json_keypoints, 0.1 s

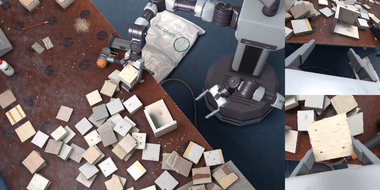R 400 -634 99, 40 -15 -91, -36 -93 0, 92. L 485 -188 110, 56 -60 -57, -73 -69 0, 104. Camera 1135 -99 1912, -32 -22 -92, -33 94 -11
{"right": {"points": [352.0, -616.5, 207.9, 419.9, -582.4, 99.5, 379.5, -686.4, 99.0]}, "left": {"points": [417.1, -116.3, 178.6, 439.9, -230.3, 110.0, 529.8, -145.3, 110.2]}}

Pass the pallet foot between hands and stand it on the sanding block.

{"right": {"points": [352.6, -615.4, 209.9, 416.9, -591.5, 101.7, 384.5, -675.5, 101.3]}, "left": {"points": [417.0, -116.1, 178.7, 439.8, -230.1, 110.1, 529.7, -145.1, 110.3]}}
